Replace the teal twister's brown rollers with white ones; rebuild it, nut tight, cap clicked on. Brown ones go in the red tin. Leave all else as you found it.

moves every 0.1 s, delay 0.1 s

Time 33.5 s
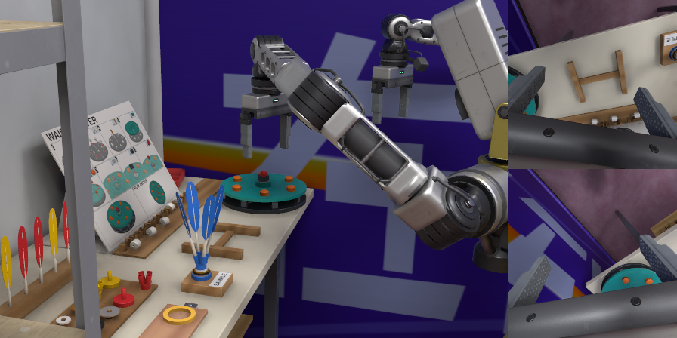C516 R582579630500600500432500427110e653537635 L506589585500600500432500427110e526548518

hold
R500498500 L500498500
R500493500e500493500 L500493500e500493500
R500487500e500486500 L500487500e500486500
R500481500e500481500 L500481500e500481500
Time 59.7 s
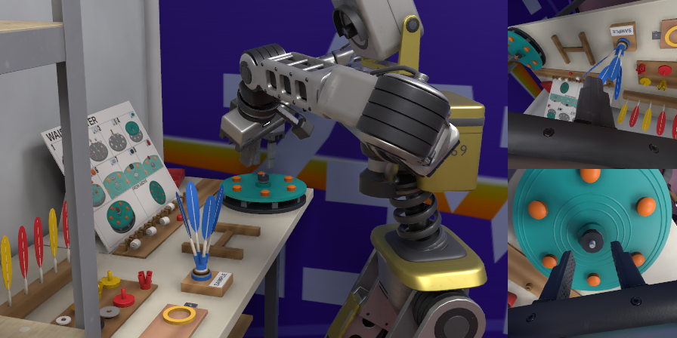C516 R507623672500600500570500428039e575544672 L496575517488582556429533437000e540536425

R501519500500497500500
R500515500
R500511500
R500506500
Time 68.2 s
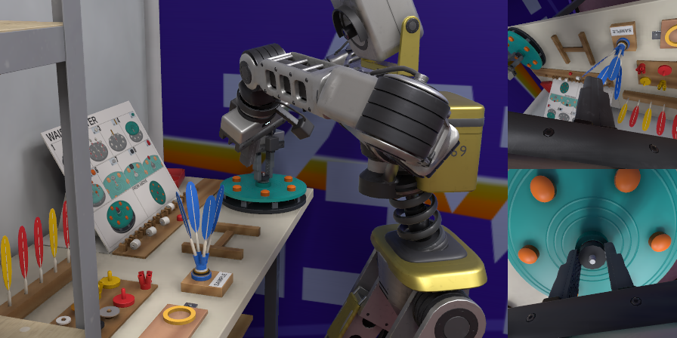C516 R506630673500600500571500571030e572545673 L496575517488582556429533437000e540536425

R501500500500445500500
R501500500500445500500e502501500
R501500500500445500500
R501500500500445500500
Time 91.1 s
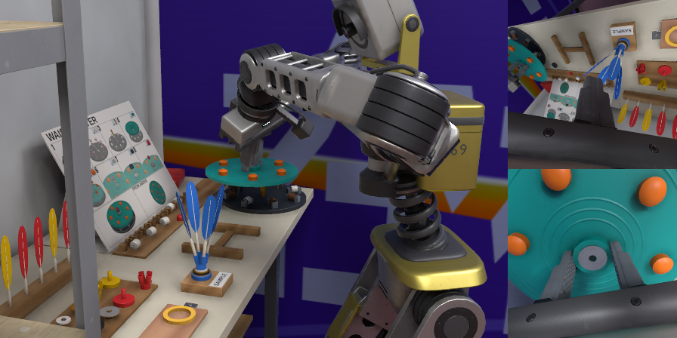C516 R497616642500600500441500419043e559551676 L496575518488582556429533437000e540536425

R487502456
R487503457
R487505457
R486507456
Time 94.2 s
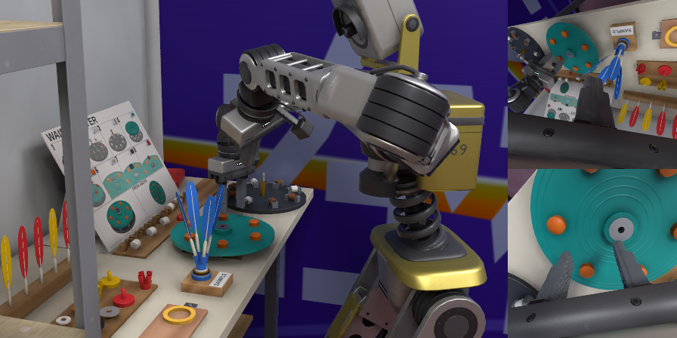C516 R490629609500600499428499431045e526568671 L496575518488582556429533437000e540536425

R528503553501517500496
R529503553501518500500
R529503553500518500495e563463502
R528503553500517500500
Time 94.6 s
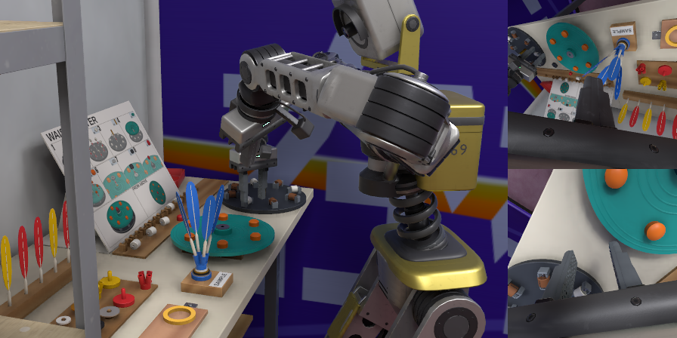C516 R502630632500600500412500452036e554552677 L496575517488582556429533437000e540536425

R527503551500517500500
R522502541500514499500
R515501529500510499500
R508501516501505500500
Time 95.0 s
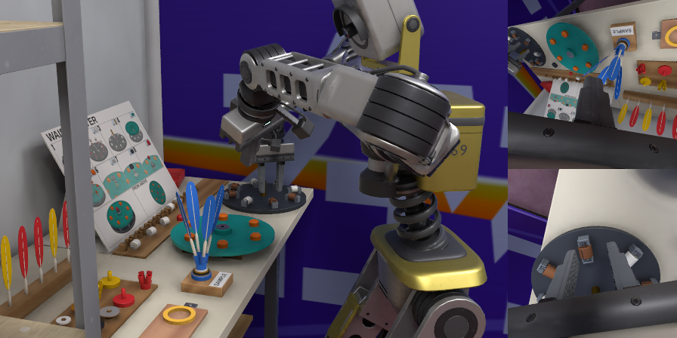C516 R512631650500600499404500471036e571541673 L496575517488582556429533437000e540536425

hold
hold
hold
R500511499500500500494
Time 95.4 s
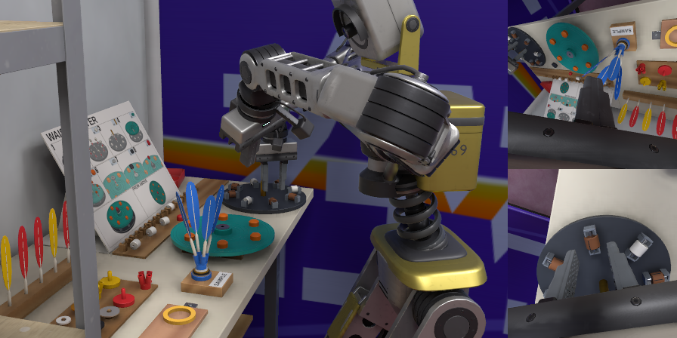C516 R513631651500600500404500472036e572540672 L496575517488582556429533437000e540536425

R500522500
R500524500500499500500
R500519500
R500510500
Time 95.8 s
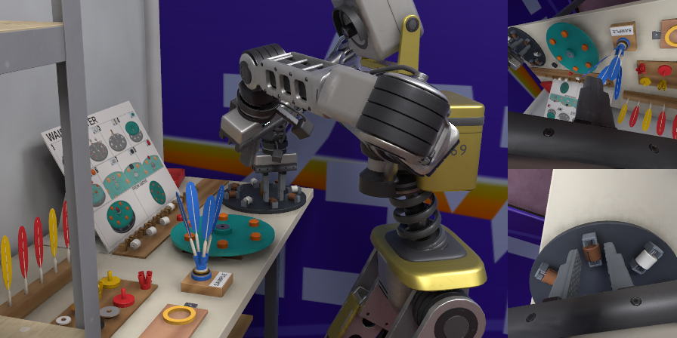C516 R513640651500600500404500472030e566543674 L496575518488582556429533437000e540536425

hold
hold
R500500500500500500470
hold
hold
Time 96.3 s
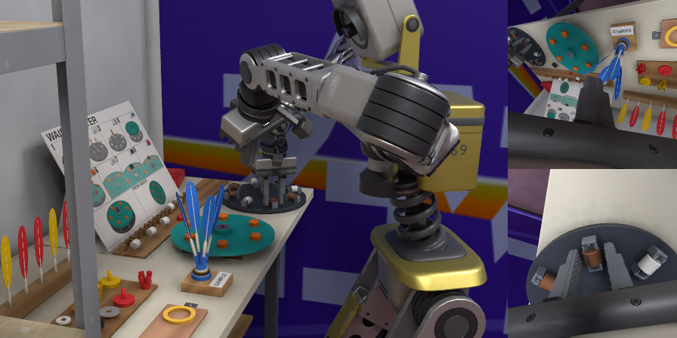C516 R513641651500600500404499472019e566543674 L496575517488582556429533437000e540536425

hold
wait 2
R500490500e507501498
R499480501500501500500
R494475505500505501500
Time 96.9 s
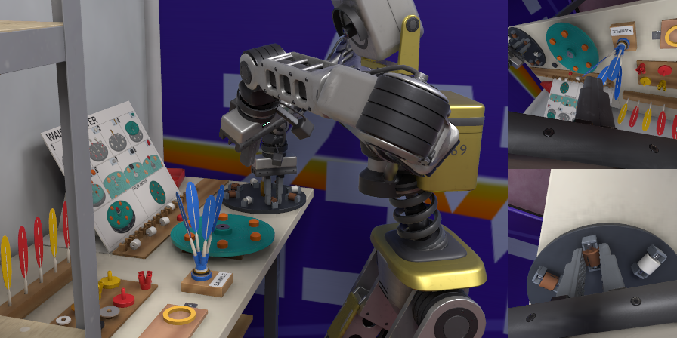C516 R513638651500600500404500472018e569543673 L496575518488582556429533437000e540536425

R487477511500510503500
R474486521499519506500
R462495530498527509500
R455500534497531511500
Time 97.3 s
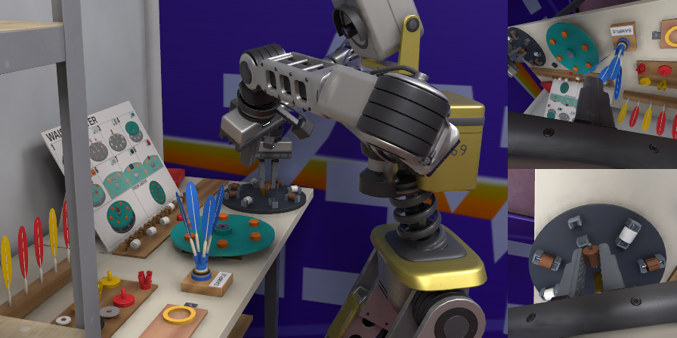C516 R504630658493600500400493493018e570543673 L496575517488582556429533437000e540536425

R453501536497533512500
R452500537496533512500
R452500538494533512500
R452501537492532512500
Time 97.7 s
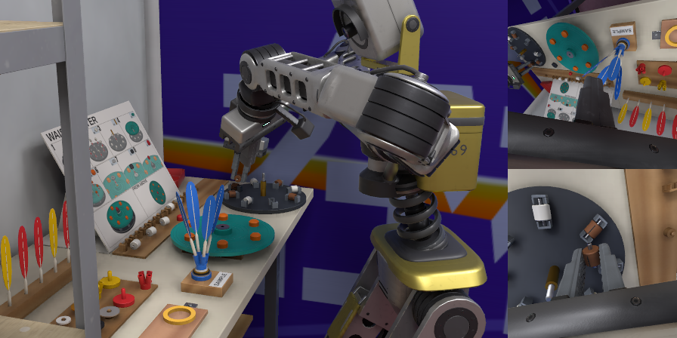C516 R484630674476597501412478542018e562549676 L496575517488582556429533437000e540536425

R452501537491532512500
R452501537490531512500
R452501536489530512500
R452501536488529512500
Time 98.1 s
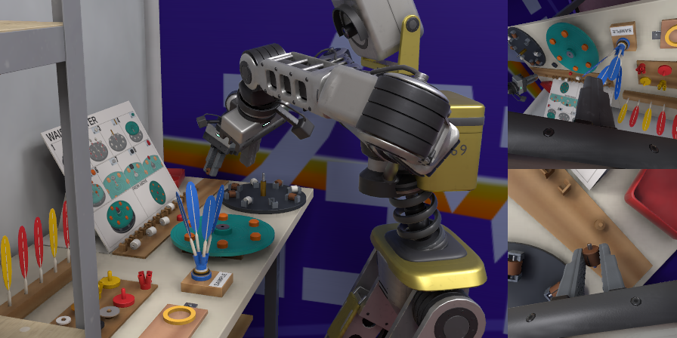C516 R463631690460592502446475581018e549556677 L496575517488582556429533437000e540536425

R452501536487528512500
R452501536486528512500
R454501534486526511500
R463501527488520509500
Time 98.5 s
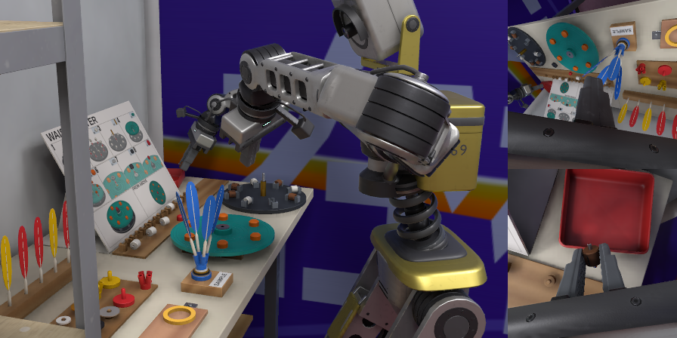C516 R442631706446584503488489599018e532565674 L496575517488582556429533437000e540536425

R474501519491514507500
R486501510496507504500
R496501503499502501500
R500500501
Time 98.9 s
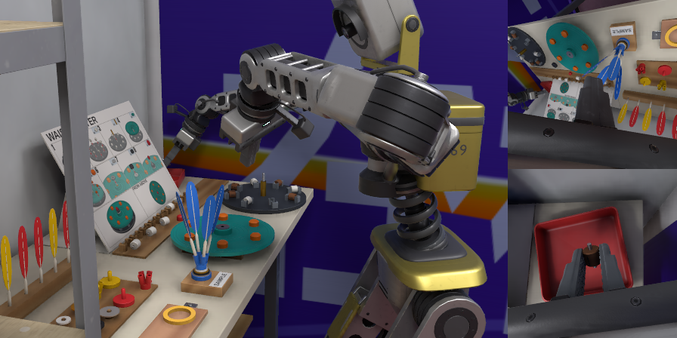C516 R433632713440580504506500600018e523569670 L496575517488582556429533437000e540536425

hold
hold
R499508499
R499516499500500501500
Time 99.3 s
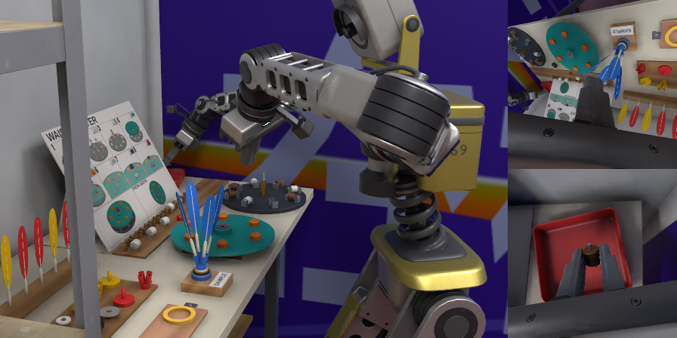C516 R433632713440580504506500600018e522570670 L496575517488582556429533437000e540536425

R499521500500500502500
R500521501
R500517500
R500511500
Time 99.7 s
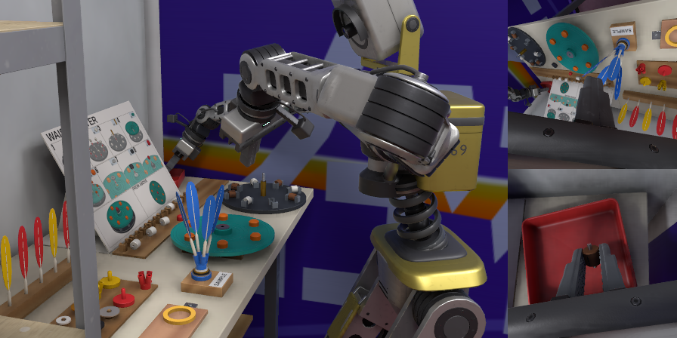C516 R433640713438579504506500600018e520575667 L496575518488582556429533437000e540536425

R500505500
R500501500500500500510
R500500500500500500509
hold
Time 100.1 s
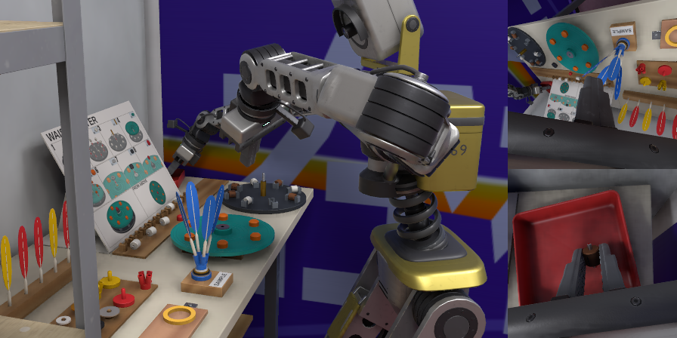C516 R433643713438579504506500600028e519576667 L496575517488582556429533437000e540536425

hold
hold
hold
hold
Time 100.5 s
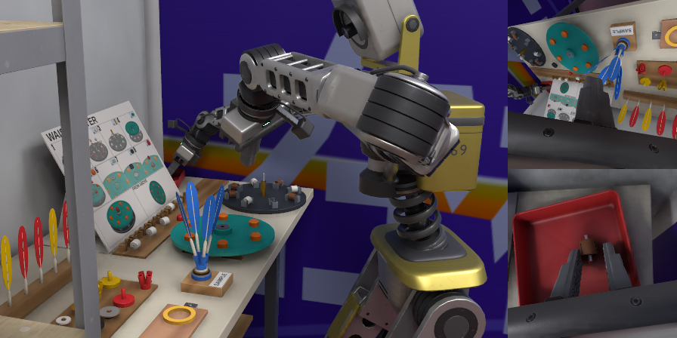C516 R433643713438579504506500600027e519576667 L496575517488582556429533437000e540536425

R500488500
R500477499e510480509
R503471498501499499500e514477511
R507473493503496497500
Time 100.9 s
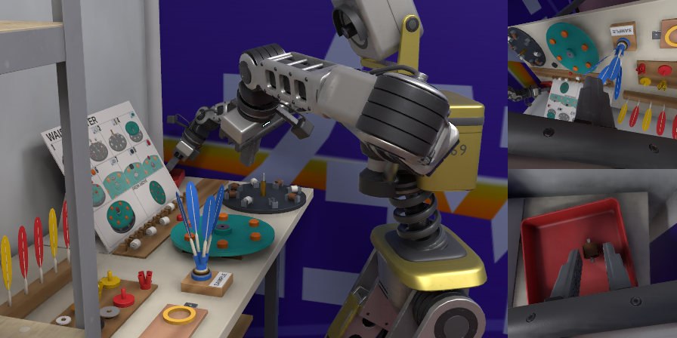C516 R433636712439579504506500600027e523570670 L496575517488582556429533437000e540536425

R516482479506490494500
R525491466509485490500
R530495458512480488503
R530497450513475485500
